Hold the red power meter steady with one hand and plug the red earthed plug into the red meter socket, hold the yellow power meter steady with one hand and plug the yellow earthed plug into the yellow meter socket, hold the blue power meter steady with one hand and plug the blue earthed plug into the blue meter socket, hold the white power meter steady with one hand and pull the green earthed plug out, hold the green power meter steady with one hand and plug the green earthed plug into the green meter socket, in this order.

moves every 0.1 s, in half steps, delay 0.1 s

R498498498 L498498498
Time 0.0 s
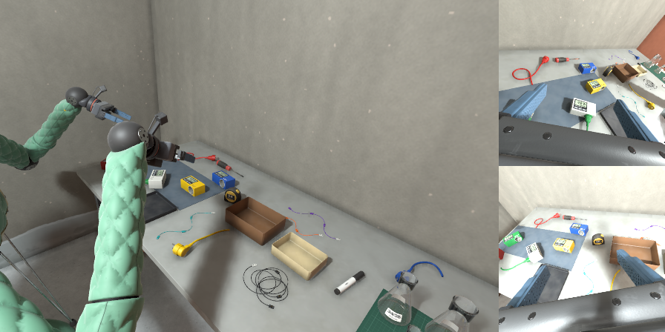C526 R450590444529554579595495468110e443637302 L367598552590543505511487402110e227660561

R498494498 L498494498
R498488498e500494504 L498486498e504490502
R498478498e500482504 L498476500e504480500
R498466498e500472504 L498466500e504470500
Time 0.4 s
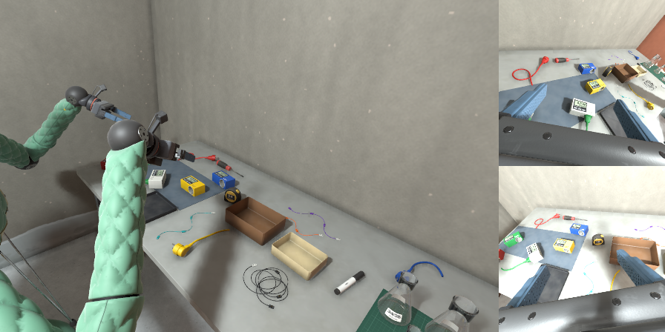C526 R450588444529554579595495468110e443635302 L367595553590543505511487402110e227658562

R498458498e502466504 L498460498e504462502
R498452498e504460508 L498452498e506454506
R498448498e505458510 L498446498e509452509
R498452498e502462506 L498452498e508458504
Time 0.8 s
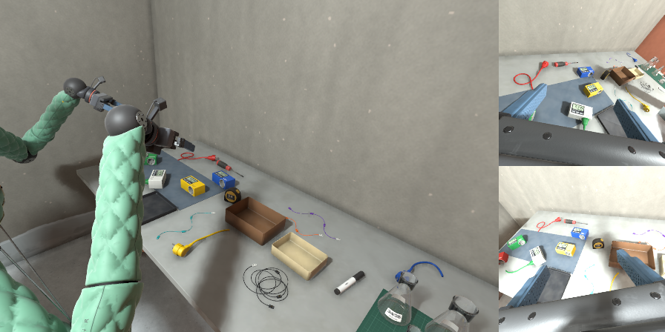C526 R449578444529554579595495468110e444626303 L367586553590543505511487402110e228648562

R498454498e502462506 L498454498e506458502
R498458498e500462504 L498458498e504460500
R498458498e500464504 L498458498e504460500
R498456498e500462504 L498456498e506458502
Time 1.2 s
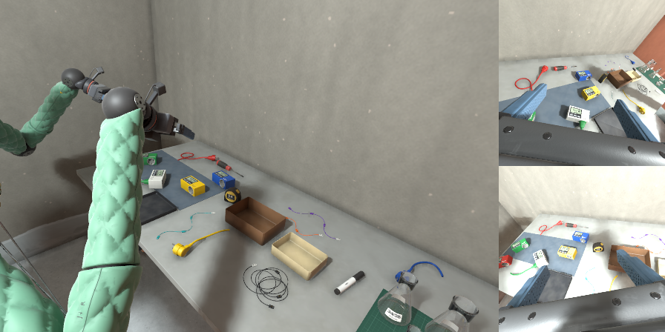C526 R449568444529554579595495468110e444617303 L367577553590543505511487402110e228639562

R498458498e500462504 L498456498e504460500
R498458498e500462504 L498458498e504460500
R498454498e502460506 L498454498e506458502
R498458498e500464504 L498458498e506460502
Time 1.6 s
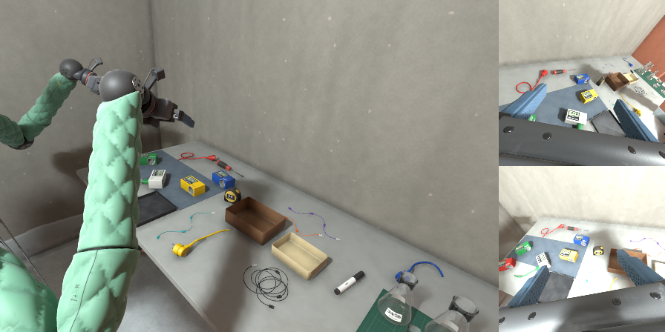C526 R449559444529554579595495468110e444607303 L367567553590543505511487402110e228630562

R500456498e500464506 L498456498e506460502
R500454498e500462506 L498454498e506458502
R498454498e500460504 L498454498e506458502
R496458498e500464504 L498458498e504460500
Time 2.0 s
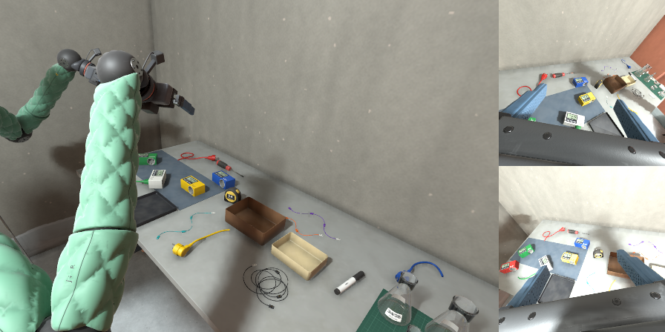C526 R450550444529554579595495468110e444598303 L367558552590543505511487402110e228621562

R498454498e500462504 L498454498e504458502
R498454498e502460504 L498454498e506456502
R498458496e500462504 L498456498e506460502
R498458498e500464504 L498456498e506460502
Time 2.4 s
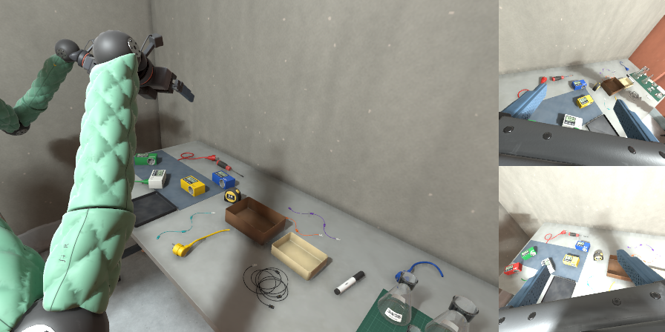C526 R449541444529554579595495468110e444589303 L367549552590543505511487402110e228612562

R498458498e500464506 L498458498e504460500
R498462498e498466502 L498462498e502462496
R498472498e496472500 L498472498e500470494
R498484496e498486502 L496484498e502484498
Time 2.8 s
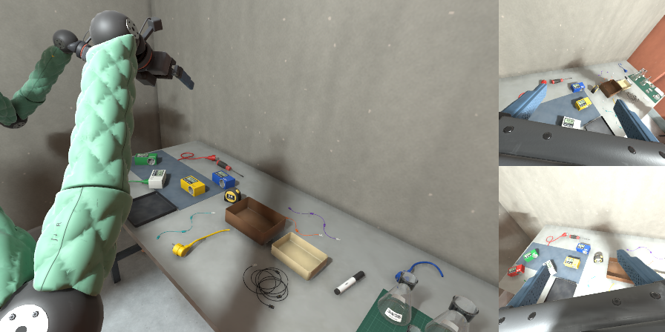C526 R449534444529554579595495468110e443581302 L367542553590543505511487402110e227604561

hold
hold
R500494500
hold
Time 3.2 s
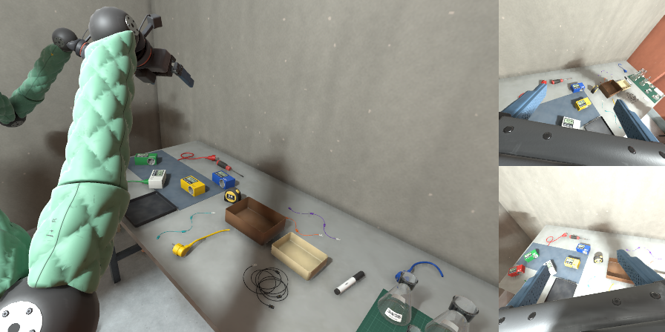C526 R450533444529554579595495468110e443580302 L367541553590543505511487402110e227603561

hold
B500500502
L498496498 B501501510
B503502523
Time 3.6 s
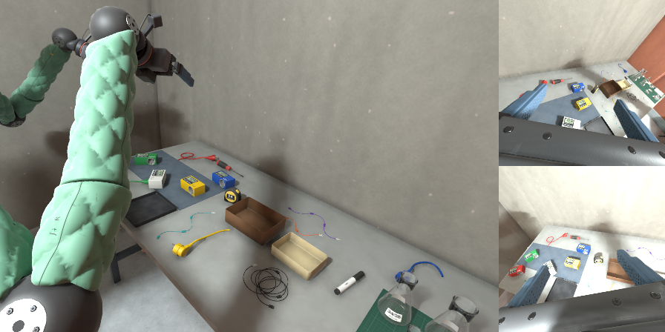C526 R449533446528554579595495470110e445580305 L365541553590543506513487402110e225603561

B504503537
B506504549
B507505559
B507506566
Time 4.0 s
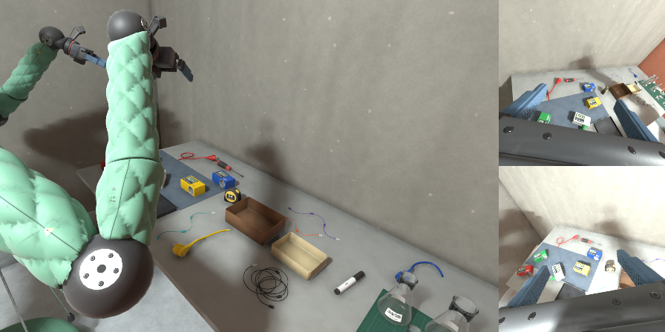C526 R442533473516554583599495484110e457580332 L344541567588543519527487405110e203603553

R494496498 B508506570
B508507574
B508507569
B507506565
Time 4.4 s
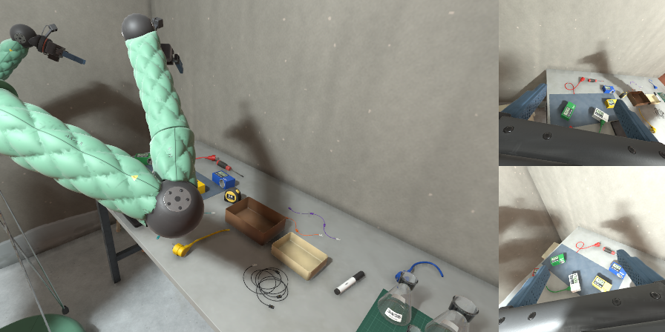C526 R423533509498554584600495505110e469580374 L307541579582543537547487412110e173603536

B506504553
B505504544
B503503530
B502501516
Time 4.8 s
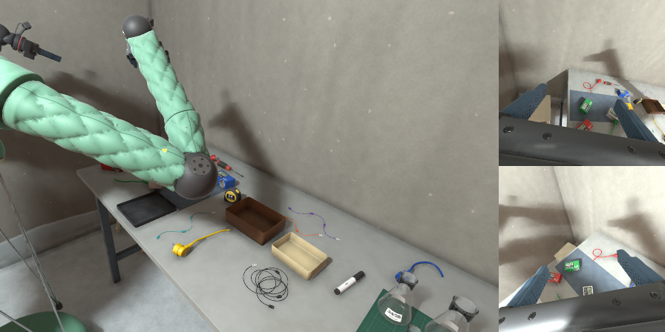C526 R408533529488554583598495518110e471580401 L284541584577543548558487419110e157603523

hold
hold
hold
hold
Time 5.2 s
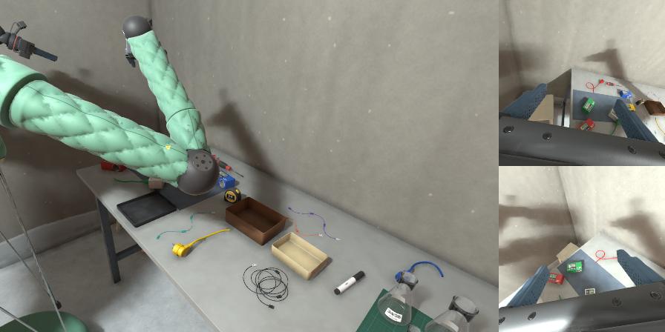C526 R407533530487554583598495519110e471580403 L283541583576543549558487420110e156603522

R500504504496502504500 L500502498500502500500 B500500500
R504514508491506509500 L504508496
R509526519485512517500 L508520494500506502500
R517538525478516525500 L515530491500510504500
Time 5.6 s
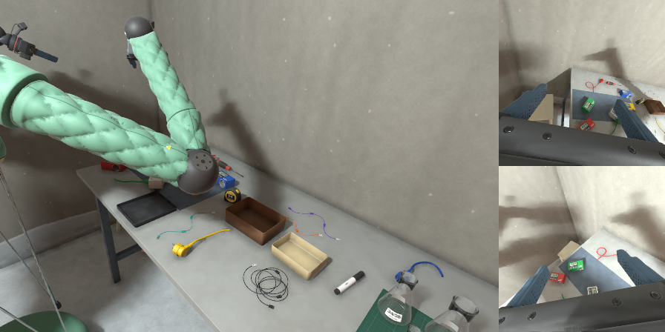C526 R408536532486558580599503514110e471582406 L283544583577543547557487419110e156604521

R520552535472520530500 L521540489500512504500
R525562544466522532500 L527550488500514504500
R527566548464522532500 L527554488500514506500
R527570552462522530500 L527556488502514506500
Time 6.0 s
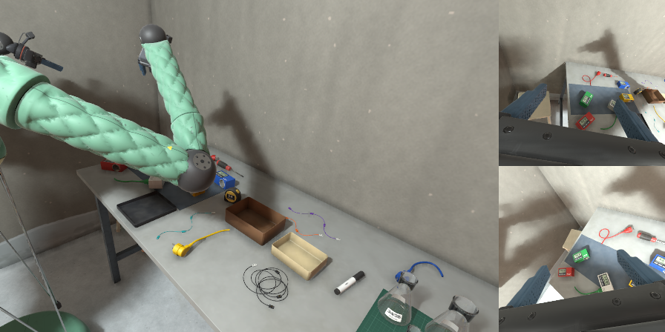C526 R414550542482573567596528495110e468586415 L289555581580547539549489413110e156607518

R529576556460522528500 L527556488502514504500
R532580562460522526491 L527558488500514504494
R534582564461520522500 L529558488500514506500
R534584564461520516486 L529556486502514504492
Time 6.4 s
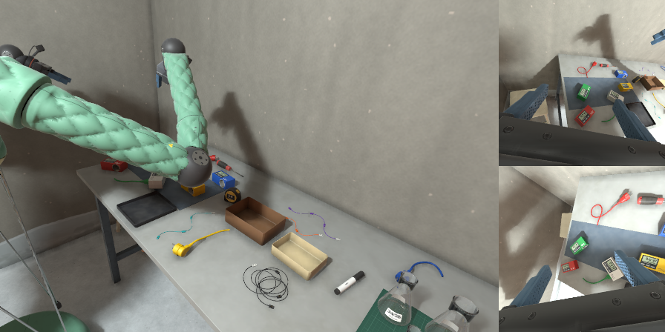C526 R420568556475585546586541470101e463589429 L295568580581550530540491409104e157610515

R536586566463520512500e469510578 L529558486502512504500
R536584566465520508488e467508578 L527556488500512504495
R538584568468522504500e467500580 L527556488500514504500
R540584569470524498488e467494580 L527558488502514504495
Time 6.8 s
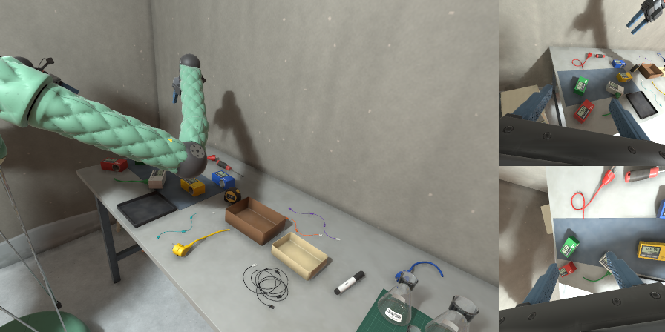C526 R428588572474593524576536446078e457590445 L302581577583552522530493405093e159614513

R542584567474524492500e467492578 L527558488502512504500
R542586567477526489487 L529556486502512504494
R542586569479528483500 L529556488502512506500
R542586569481530477493 L529556488502514506500
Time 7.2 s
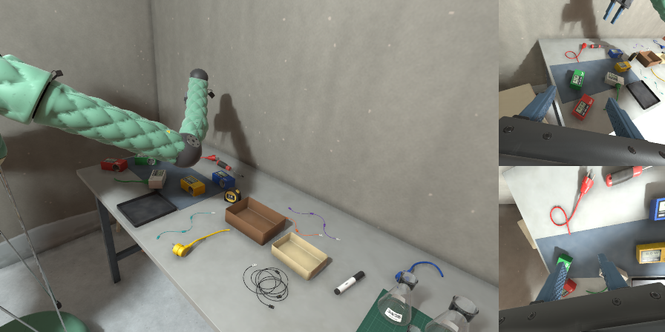C526 R437607587484598510566518427053e450588460 L308595575582554515522495403082e161617512

R542586565486536473500 L527558488502514504500
R542584561492538469500 L527558488502514504500
R541580555496540466500 L527558486502514504500
R539572548500542464500 L529558486502514504497
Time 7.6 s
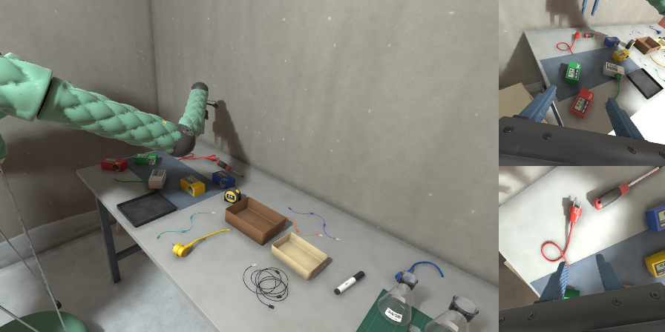C526 R446626601506600502545499411046e442586473 L314608573582557507511497401082e165619512

R532566540506542462500 L529558486502514504497
R526560534510540465500 L529556488504514504497e536522508
R523552525512536469500e468494540 L525550489504512504500e534520506
R517544517512530475500e478482535 L523542491502508504500
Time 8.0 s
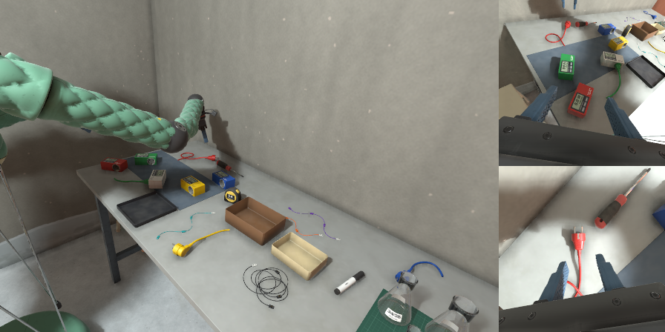C526 R451641609530595501516496401046e435586481 L320621571581559500501499400079e169623512

R513530509511520481500e486482527 L516528493502506504500
R506522504507512488500e483490523 L510518493
R504506500
hold
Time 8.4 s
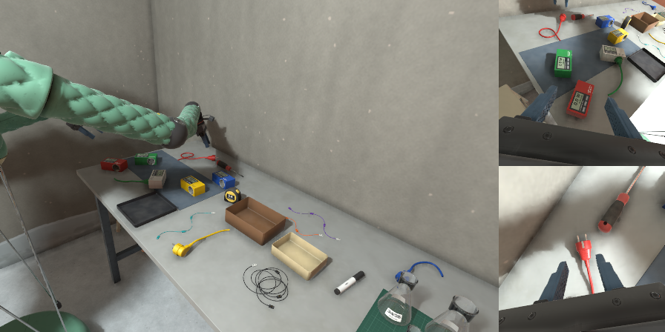C526 R453646611539592501505499400046e435584483 L322626571580561498499499400079e171624512

R500496498502500500500
R500498498
hold
hold
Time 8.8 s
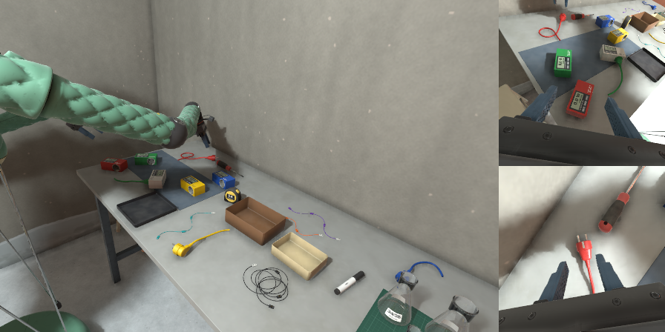C526 R453646611539592502504500400046e435584483 L322626571580561498499499400079e171624512

hold
R500494496 L500496496
R500494494
L500496496
R500496496
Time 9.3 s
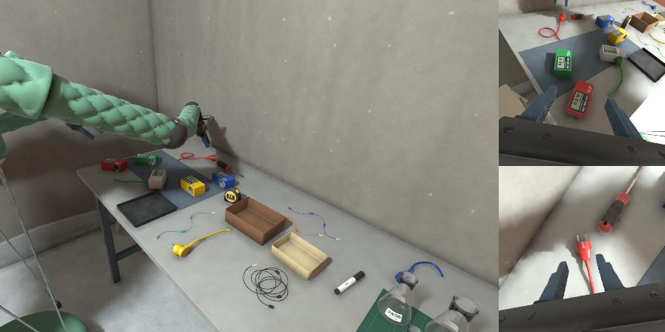C526 R453646610539592502505500400046e435584482 L322625570580561498499499400079e171624512

hold
hold
R502506496
R504516496
R504530494
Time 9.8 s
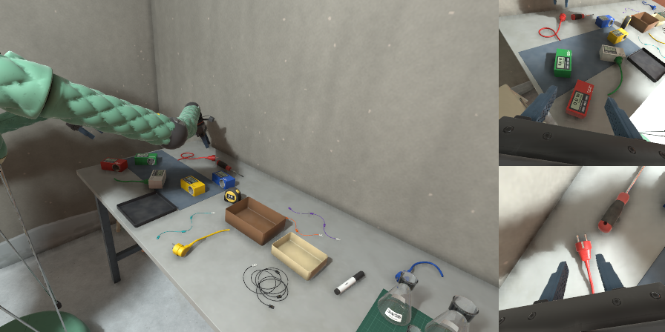C526 R453648610539592502504500400046e435584482 L322625571580561498499499400079e171624512

R506540494500502502500
R508548494
R506546494
R506544494
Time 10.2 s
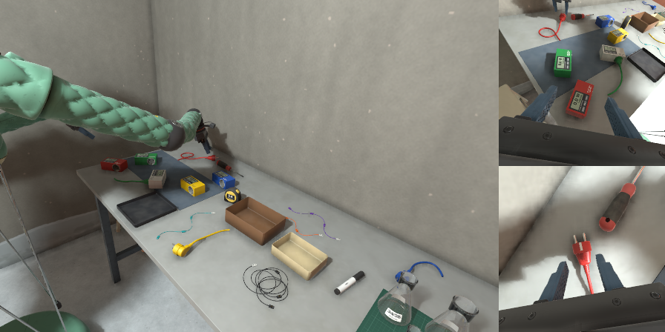C526 R455658610539592501504499400046e432587483 L322625571580561498499499400079e171624512

R506536496
R506528496
R504522498
R502516498
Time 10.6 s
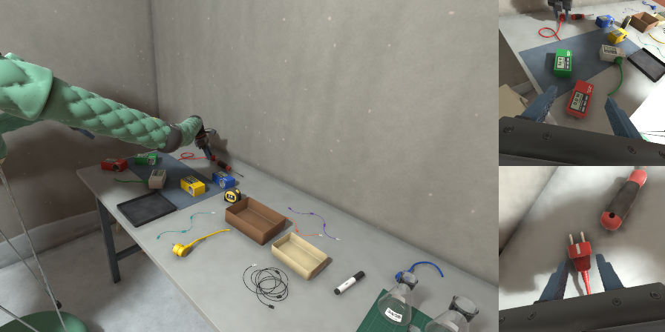C526 R456665610539592501503500400046e429589484 L322625571580561498499499400079e171624512

R500508498
hold
hold
R500496496500500500460 L502496496
R500498496500500500460
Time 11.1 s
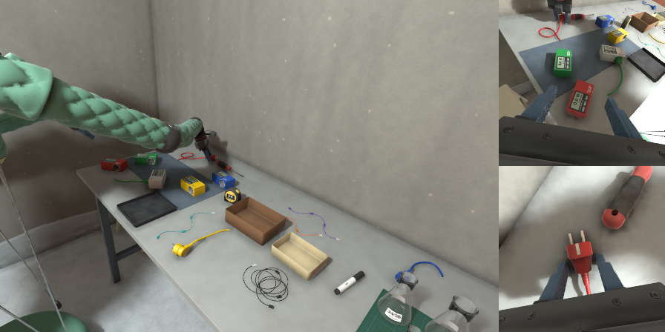C526 R456667610539592501504500400046e429590484 L322625571580561498499499400079e171624512

R500498496500500500460
R500496496500500500471
hold
hold
hold
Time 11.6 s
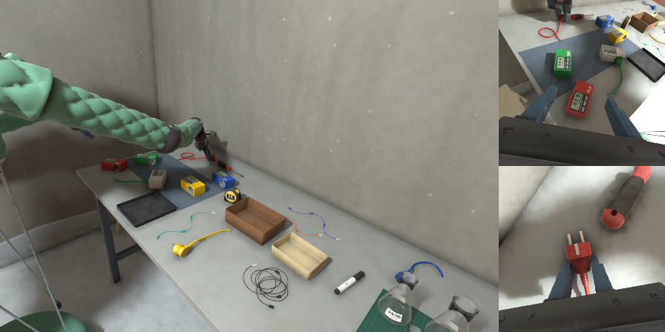C526 R456667610539592501504499400028e429590484 L322625570580561498499499400079e171624512

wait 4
R500488496
R498478496 L502500496500502500500
R496462494 L504504496
R491444491 L508504494500502502500
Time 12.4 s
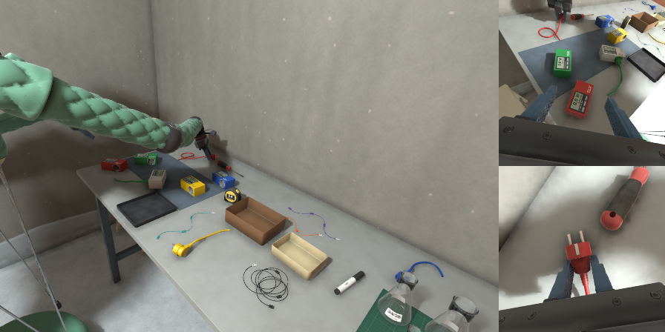C526 R456664609539592501504500400028e431589483 L322626570580561498498499400079e172624512

R483424487 L510504495500504502500
R475412482500498500500 L512504495502504502500
R459404476502492498500 L516504493502504504500
R448404467504488496500 L519504491500506504500
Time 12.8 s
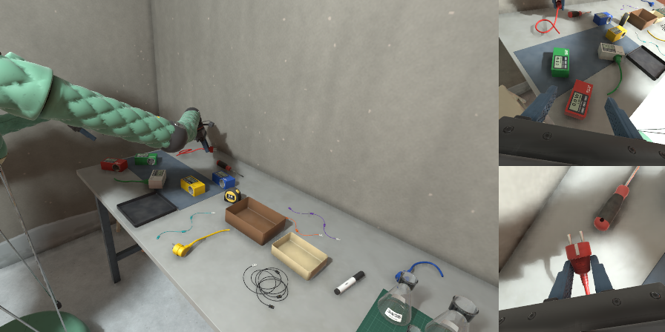C526 R451648607540592502505500400028e439585478 L325627570578562496495500400079e174625514

R438412460506480494500 L516504493500506502500
R430424458506474494500 L514504495502504502500
R419432453506468492500 L514506495502504504500
R415444451507466490500 L514510495500504504500
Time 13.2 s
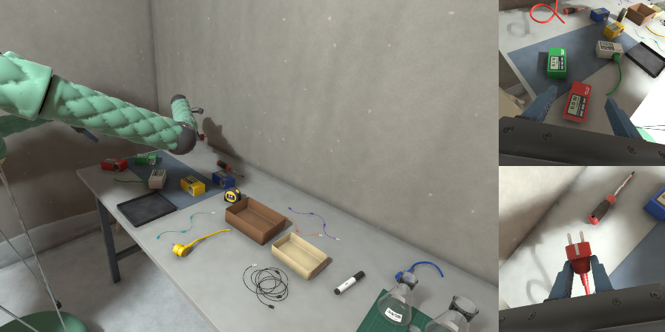C526 R437630599543589514522505402028e448583467 L328629569577564493491500400079e178626516

R409452446507464490500 L512512495500504502500
R407460446505464490500 L510512495502504502500
R403470444503464490500 L508512494
R401476442500466492500 L508514496500502502500
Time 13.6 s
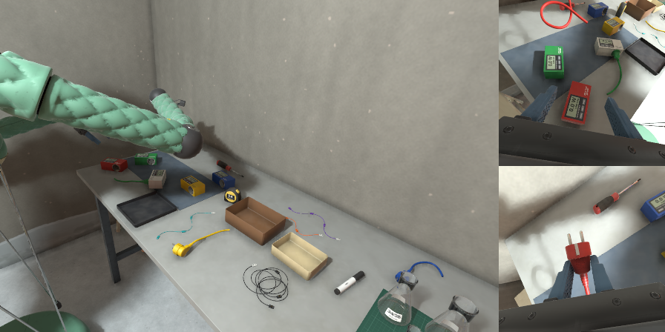C526 R417620588544585530547506412028e453583459 L331632568575565491488500401079e180626517

R397484440498466494500 L506514496
R399490440496468496500 L504514496500502500500
R396500438496466496500 L504516496
R399504440494468498500 L504516496502502502500
